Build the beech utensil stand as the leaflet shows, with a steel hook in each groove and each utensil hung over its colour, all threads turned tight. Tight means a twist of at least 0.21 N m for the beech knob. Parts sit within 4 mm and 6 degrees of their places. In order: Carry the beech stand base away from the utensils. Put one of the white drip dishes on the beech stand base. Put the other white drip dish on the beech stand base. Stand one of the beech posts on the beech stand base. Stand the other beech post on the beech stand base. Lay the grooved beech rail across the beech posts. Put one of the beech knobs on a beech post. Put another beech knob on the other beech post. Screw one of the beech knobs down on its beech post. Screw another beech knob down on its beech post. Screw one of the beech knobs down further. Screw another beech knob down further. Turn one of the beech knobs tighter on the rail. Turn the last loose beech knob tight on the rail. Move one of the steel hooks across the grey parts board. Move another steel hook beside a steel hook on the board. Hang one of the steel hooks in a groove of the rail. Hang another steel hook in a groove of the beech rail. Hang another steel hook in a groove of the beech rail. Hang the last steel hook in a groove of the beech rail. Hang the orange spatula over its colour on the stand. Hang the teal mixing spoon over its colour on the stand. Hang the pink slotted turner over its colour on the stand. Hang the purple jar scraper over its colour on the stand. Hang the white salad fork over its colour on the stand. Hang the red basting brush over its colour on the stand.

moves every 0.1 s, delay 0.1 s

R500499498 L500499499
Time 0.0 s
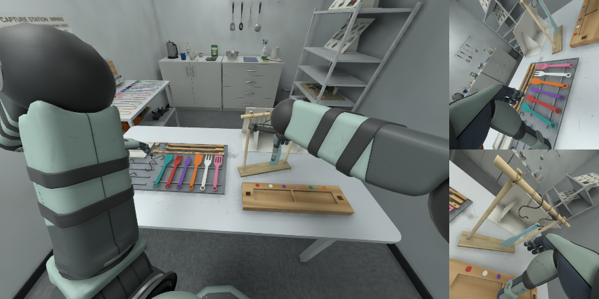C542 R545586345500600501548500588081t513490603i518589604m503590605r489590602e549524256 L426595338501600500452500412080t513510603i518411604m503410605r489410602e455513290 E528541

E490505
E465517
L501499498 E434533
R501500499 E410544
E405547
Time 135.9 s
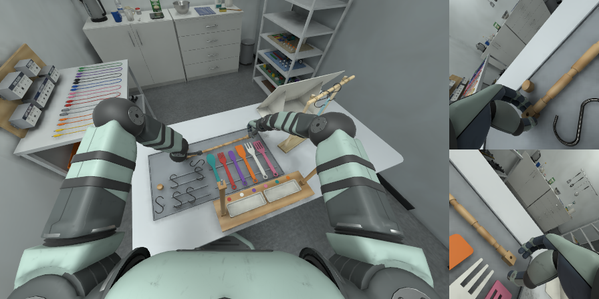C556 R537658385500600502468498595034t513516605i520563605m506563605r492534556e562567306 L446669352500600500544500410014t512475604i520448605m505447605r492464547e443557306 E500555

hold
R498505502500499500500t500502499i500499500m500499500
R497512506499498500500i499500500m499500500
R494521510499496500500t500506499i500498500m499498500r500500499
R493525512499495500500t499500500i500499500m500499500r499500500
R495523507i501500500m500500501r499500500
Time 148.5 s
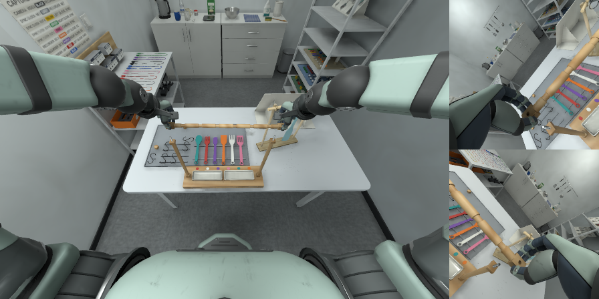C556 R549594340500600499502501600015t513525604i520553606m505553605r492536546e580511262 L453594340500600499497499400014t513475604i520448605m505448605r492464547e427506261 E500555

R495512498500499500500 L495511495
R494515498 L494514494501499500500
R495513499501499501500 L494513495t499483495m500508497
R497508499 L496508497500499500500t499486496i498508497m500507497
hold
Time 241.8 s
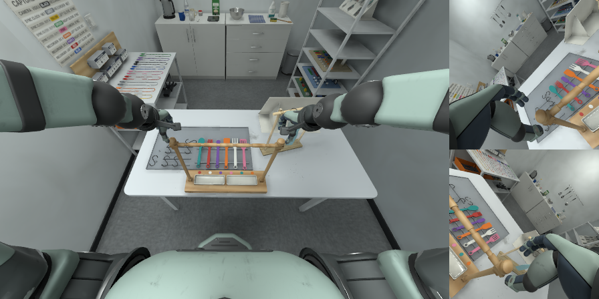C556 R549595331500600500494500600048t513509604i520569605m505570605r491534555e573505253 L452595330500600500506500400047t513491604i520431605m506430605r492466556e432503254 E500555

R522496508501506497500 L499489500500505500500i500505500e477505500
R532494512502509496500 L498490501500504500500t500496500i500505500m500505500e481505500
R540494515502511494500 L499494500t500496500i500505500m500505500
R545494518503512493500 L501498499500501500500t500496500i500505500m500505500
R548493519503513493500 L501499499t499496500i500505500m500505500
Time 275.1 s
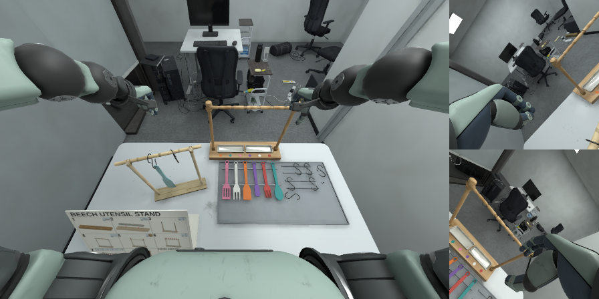C556 R555581339500600510502490600048t513509604i520569605m505570605r491534555e585510251 L443580340500600510500510400000t512465604i520459605m505459605r491466551e411510252 E500555

B513462500
B511467500
B509472500
B507478500
B505484500
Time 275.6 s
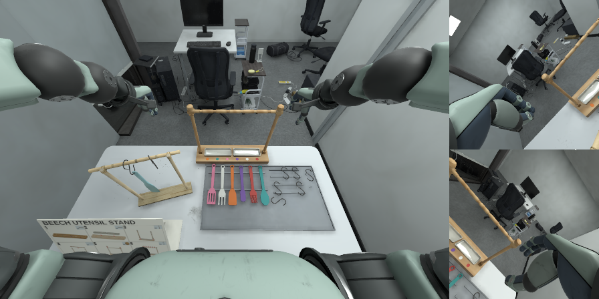C556 R555581339500600510502490600048t513509604i520569605m505570605r491534555e585509251 L443580340500600510500510400000t512465604i520459605m505459605r491466551e410510252 E500555

B504489500
B502494500
hold
hold
hold
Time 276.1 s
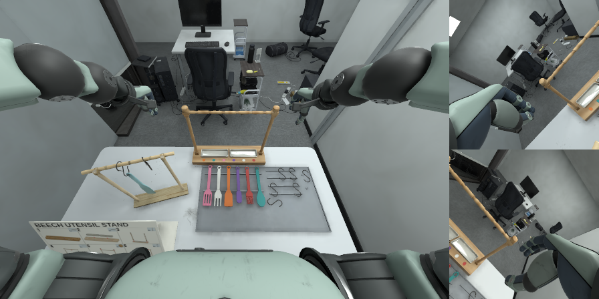C556 R555581339500600510501490600048t513509604i520569605m505570605r491534555e585510251 L443580340500600510500510400000t512465604i520459605m505459605r491466551e411510252 E500555

hold
hold
hold
Rt500499501i499502501m500498500
Rt500494501i498508501m499487494
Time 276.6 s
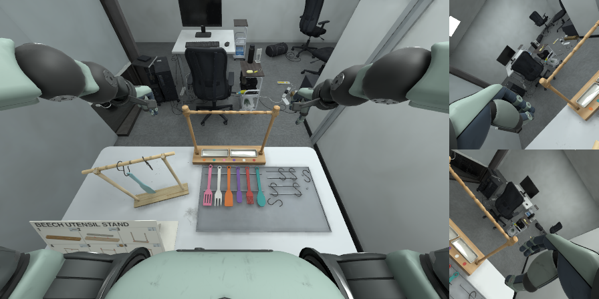C556 R555581339500600510502490600048t513508604i520570605m505570605r491534555e585510252 L443580340500600510500510400000t512465604i520459605m505459605r491466551e411510252 E500555

Rt500488500i495514500m499475481
Rt500484499i495516498m500472467
Rt500486498i495512498m501479467
Ri497507498
hold
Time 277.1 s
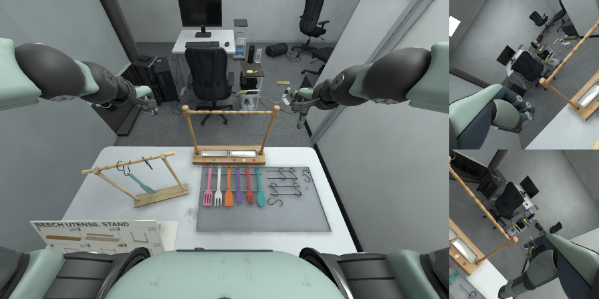C556 R556581339500600510502490600059t513491604i514589604m505537569r491534555e585510252 L443580340500600510500510400000t512465604i520459605m505459605r491466551e411510252 E500555

Rm500499495
Rm500500496
hold
hold
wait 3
R503505498500501500500t500508501i499496501 L494500500500498501500
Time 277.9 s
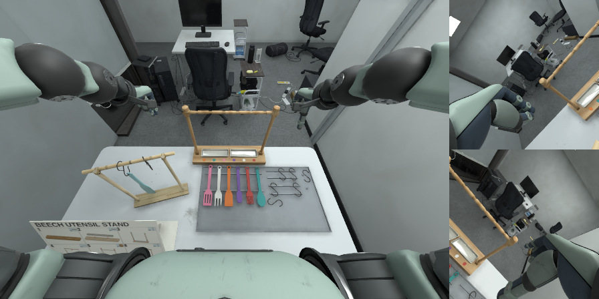C556 R556581339500600510502490600059t513490603i513587605m505536563r491534555e585510252 L443580340500600510500510400000t512465604i520459605m505459605r491466551e411510252 E500555

R507512498500503500500t500511498i499493498 L487501503500496502500
R513523499500506500500t500514492i500490493 L475502507500494503500
R519533499499508501500t500512488i500490490 L465503511500491505500
R523540499499510501500t500510488i500492487 L456504513501488507500
R525544498499511501500t500510493i500491492 L452505514501487507500
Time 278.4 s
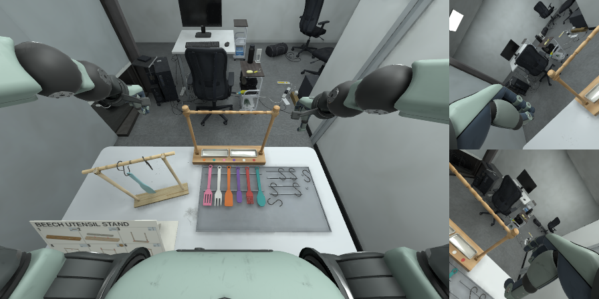C556 R562592339500600509511491599036t513506595i513573598m505536563r491534555e588513257 L431582344493599509510510401000t512465604i520459605m505459605r491466551e412510255 E500555

R525545498499511500500t501510497i501491496 L451505514500487507500
R525545498499511500500t501510499i501490499 L450504515500486508500
R526545498499512500500t501510500i501490500 L450504515501486508500
R527546498499512501500t501508500i501492500 L451505514501487507500
R526545498500511501500i501495500e510527525 L454504513500488507500
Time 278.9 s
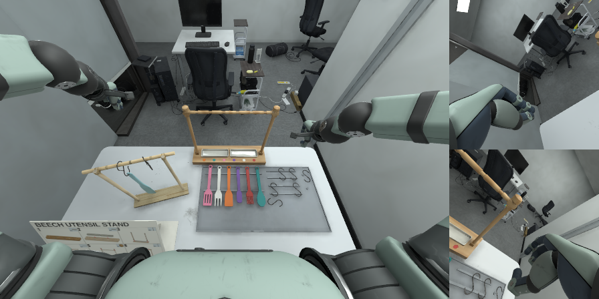C556 R576617339501600506532494595015t514520591i514559592m505536563r491534555e591522270 L404584352478597507533514407000t512465604i520459605m505459605r491466551e413513263 E500555

R525545498500511500500t501503500i501495500e509530525 L459504512500489506500
R526546498499512500500t499495500i500497499 L471502508501492505500
R526546498499512501500t500497499i501494498m500500498r500500499 L482501504501495503500
R526545498499511501500t500499500i500499500m500500499r500500501 L492500501500497502500
R526545498499511500500t500504500
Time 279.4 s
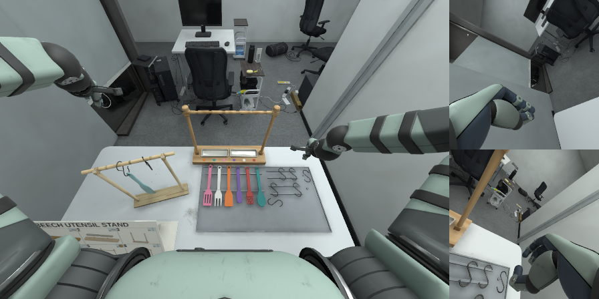C556 R590642338501600504551496586011t514521591i515552591m505536562r491534555e596538282 L387586357470595503545517413000t512465604i520459605m505459605r491466551e415516270 E500555

R526546498499511500500m500500501
R525546498500511501500t500502499i500499499r501500500
R525545499500512501500t500502500i500501500
R525545499499512500500t500501500
R525545499499511500500
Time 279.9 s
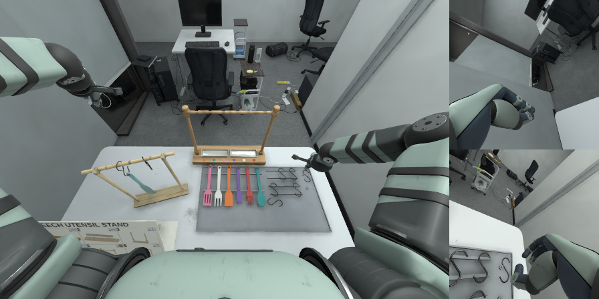C556 R604667338501600502568498573007t514525591i515553591m505536562r492534556e596558291 L387586358469595502546517413000t512465604i520459605m505459605r491466551e415516270 E500555

R525545498499511501500
R524542498499510501500
R521537498499509500500
R514526499500507500500 L499499498
R509516499500505500500
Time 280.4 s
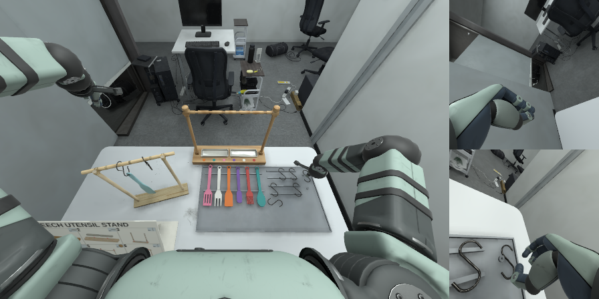C556 R616689337500600500581500559007t514525591i515554592m505536562r492534555e593578294 L387586357469595502546517413000t512465604i520459605m505459605r491466551e415516270 E500555

R504506499
R501501499
hold
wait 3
R499498499
R498498499
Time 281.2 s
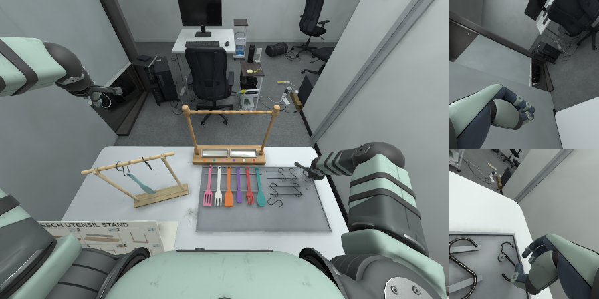C556 R618692337500600500582500557007t514525591i515554592m505536562r492534555e593580294 L387586357469595502546517413000t512465604i520459605m505459605r491466551e415516270 E500555

L499500498
hold
hold
L500499499
R500503500
R501509502
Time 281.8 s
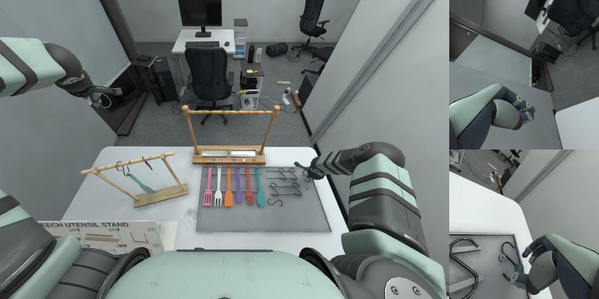C556 R617692337500600500582500557007t514525591i515554592m505536562r492534555e593581294 L387586357469595502546517413000t512465604i520459605m505459605r491466551e415516270 E500555

R501515504501499500500
R501520504
R501519503 Lt500498499
R501514501
R500507499
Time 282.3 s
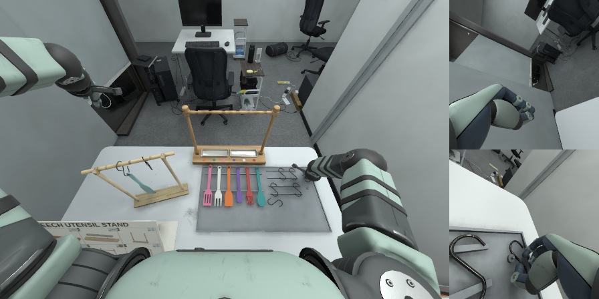C556 R618700339500600500582500558007t514525591i515553592m505536562r492534555e589590294 L387586357469595502546517413000t512465604i520459605m505459605r491466551e415516270 E500555

Lt500497499
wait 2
R500502498t501502500i500498501
R501500498t500503500i500496501
hold
Rt500503500i500495500
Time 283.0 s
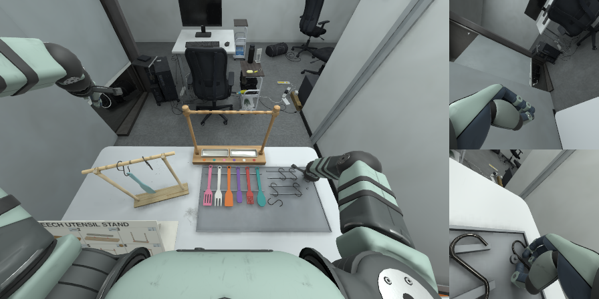C556 R618701340500600501582499558003t514528590i515551591m505536562r492534555e589591295 L387586358469595502546517413000t512465604i520459605m505459605r491466551e415516270 E500555

Rt500503500i500495500
hold
Rt500503500i500496500
Rt500503500i500496500
Rt500503500i500496500
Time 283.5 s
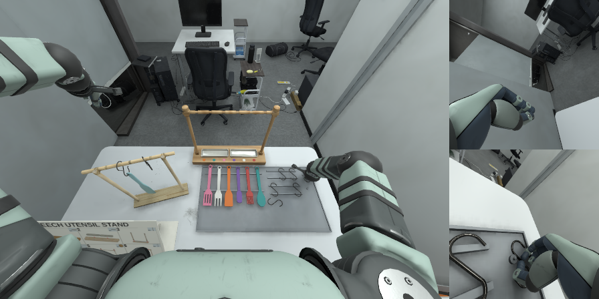C556 R619701340500600501582499557000t514532591i516545591m505536562r492534555e589590295 L387586357469595502546517413000t512465604i520459605m505459605r491466551e415516270 E500555

Rt500504500
Rt500500499i500499499
Rt501503498i501497498m500500498r499500499
Rm500500497r499500498
Rt501504498i501496498r500500497
Ri500495498m500500497
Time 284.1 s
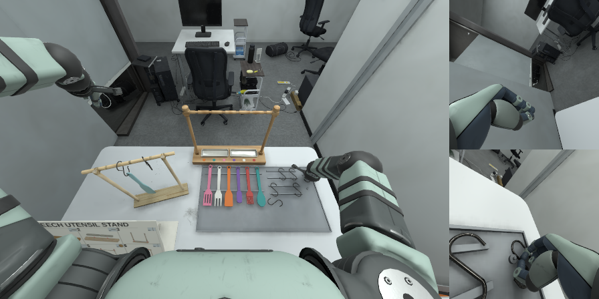C556 R619701340500600501582499557000t515533590i516545591m505536560r491534554e589590295 L387586357469595502546517413000t512465604i520459605m505459605r491466551e415516270 E500555

Rt500505498m500500497r500500498
Rt500506497i501494497r500500498
Rm500500497r500500498
Ri502493496r500500498
R498498498
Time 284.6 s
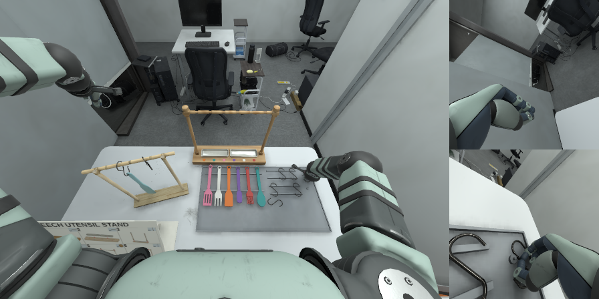C556 R619701340500600501582499557000t515533590i516545591m506536556r492534551e589590294 L387586357469595502546517413000t512465604i520459605m505459605r491466551e415516270 E500555

R498495498m500500498r500500498
R498491499
R498487498
R498479497t501506496m500501499r500501499
R495475495
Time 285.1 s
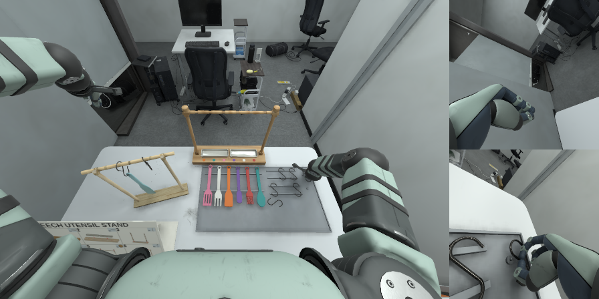C556 R618696339500600501582500558000t514533590i520544591m506537554r492534549e591585295 L387586357469595502546517413000t512465604i520459605m505459605r491466551e415516270 E500555

R486482490500499500500
R476492484
R470498481500498500500t502507497m500501499r500501499e499495501
R469500481
R469501480500499500500 Lt499496499
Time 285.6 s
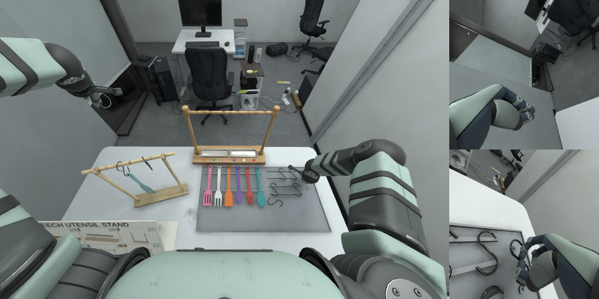C556 R606692332500600501581500559000t515533590i520544591m506538553r492535548e592579295 L387587357469595502546517413000t512465604i520459605m505459605r491466551e415516270 E500555

R469501479500498500500
R469501479
R470501480500499500500
R469501481500499500500
R471502481500498500500t503507496i498493495r500501499 Lt500497499
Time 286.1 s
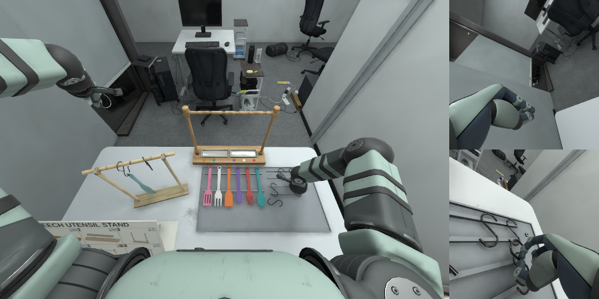C556 R589693322500600501579500561000t515533590i520544591m506538552r492536547e587580298 L387587357469595502546517413000t511465604i520459605m505458605r491466551e415516270 E500555

R478501485
R486500490
R493500494
R498500498
hold
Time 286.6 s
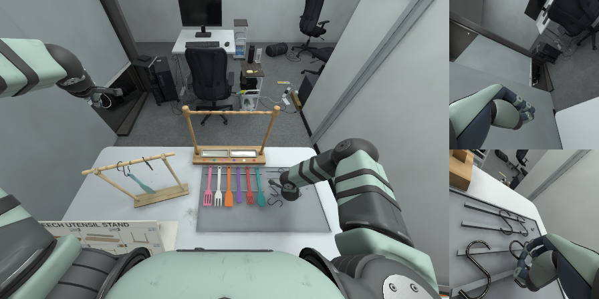C556 R582693317500600501578499562000t515533590i518544591m506538552r492537546e584583299 L387587357469595502546517413000t512465604i520459605m505459605r491466551e415516270 E500555

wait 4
R501500499
hold
hold
hold
R499504501500502500500
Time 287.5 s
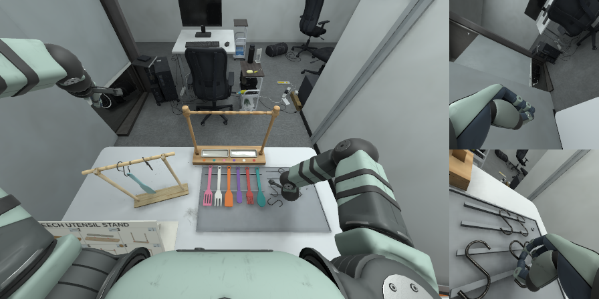C556 R583693317500600501578500562000t515533590i518544591m506538552r492537546e584583299 L387587357469595502546517413000t512465604i520459605m505459605r491466551e415516270 E500555

R499509503500503500500
R499512503500503500500
R499512502500503500500
R500510500
R500506500
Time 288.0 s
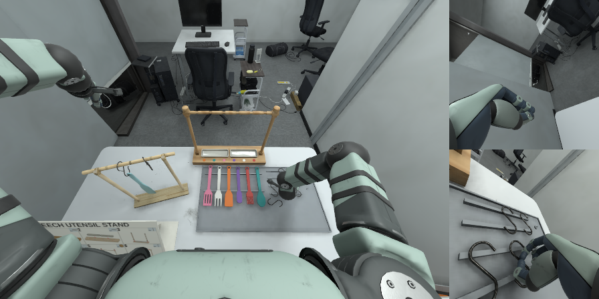C556 R582699319500600500581500558000t515533590i518544591m506538552r492537546e581588299 L387587357469595502546517413000t512465604i520459605m505459605r491466551e415516270 E500555

R500503499
R500501499
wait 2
Rt502503498i500496498
Rt500501500i500500501
Rt500499500i500501500
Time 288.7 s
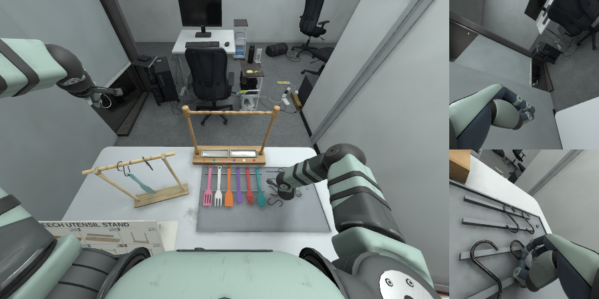C556 R582700319500600501581499558000t515532590i518545591m506538552r492537546e581589300 L387587358469595502546517413000t512465604i520459605m505459605r491466551e415516271 E500555

hold
Rt500498500i500502500
Rt500498500i500502500
Rt500494500i500506500
Rt500492500i499507500m500499504r500499504
Rt500491501i498506500m500498506r500499505
